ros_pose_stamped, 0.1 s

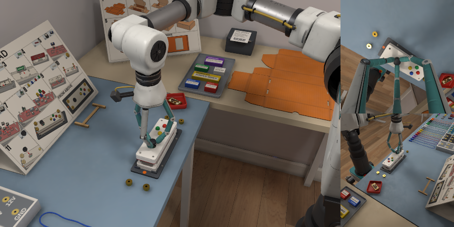R 494 2 871, 0 -3 -100, 14 -99 3, 16, tips 0 -15 198, 13 7 198, -12 7 199. Base. Camera 197 564 1470, 31 -72 -62, -92 -40 1
pose: {position: {x: 0.4941, y: 0.0019, z: 0.8712}, orientation: {x: 0.998, y: 0.068, z: -0.001, w: 0.014}}
gripper: {position: 0.0164}
thumb: {thumb_x: 0.0000, thumb_y: -0.0152, thumb_z: 0.1984}
index: {index_x: 0.0128, index_y: 0.0067, index_z: 0.1982}
middle: {middle_x: -0.0125, middle_y: 0.0066, middle_z: 0.1985}
base: {forward: 0.0000, left: 0.0000, turn_left: 0.000}

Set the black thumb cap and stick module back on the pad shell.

pose: {position: {x: 0.4949, y: 0.0023, z: 0.8642}, orientation: {x: 0.997, y: 0.071, z: 0.001, w: 0.009}}
gripper: {position: 0.0018}
thumb: {thumb_x: 0.0000, thumb_y: -0.0010, thumb_z: 0.1934}
index: {index_x: -0.0051, index_y: -0.0063, index_z: 0.1896}
middle: {middle_x: 0.0039, middle_y: -0.0034, middle_z: 0.1919}
base: {forward: -0.0001, left: 0.0001, turn_left: 0.000}
